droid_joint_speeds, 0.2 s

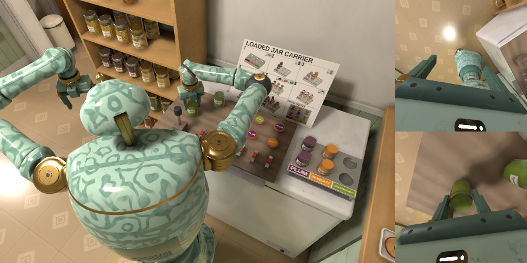R joints 103 44 -96 105 -121 103 21, 493 -202 74, 0 0 -100, 13 -99 0, 52. L joints 128 51 -93 115 156 -123 108, 420 218 248, 0 0 -100, 0 -100 0, 110. Torso joints 271. Base. Camera -327 -144 968, 60 -5 -80, -15 -99 -4

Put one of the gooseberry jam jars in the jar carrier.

[0.04, 0.05, 0.00, 0.05, 0.01, 0.03, -0.02, 0.66, 0.00, 0.00, 0.00, 0.00, 0.00, 0.00, 0.00, 0.00, 0.000, 0.000, 0.000, 0.00]
